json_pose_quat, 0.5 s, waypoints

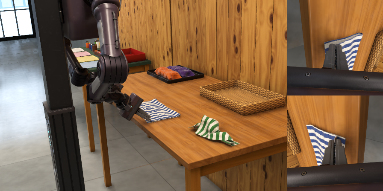R 247 -125 28, 75 0 -66, -66 0 -75, 2. L 246 129 28, 75 0 -66, 66 0 75, 2. Base. Camera -297 -1459 588, 35 88 -30, 92 -39 -6
{"right": {"position": [0.247, -0.125, 0.028], "rotation": [0.293, -0.645, 0.643, -0.291], "gripper": 0.002}, "left": {"position": [0.246, 0.129, 0.028], "rotation": [0.291, 0.644, 0.645, 0.292], "gripper": 0.002}, "base": [0.000, 0.000, 0.000]}

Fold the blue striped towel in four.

{"right": {"position": [0.248, -0.126, 0.022], "rotation": [0.322, -0.631, 0.629, -0.321], "gripper": 0.003}, "left": {"position": [0.248, 0.129, 0.022], "rotation": [0.322, 0.629, 0.631, 0.319], "gripper": 0.003}}
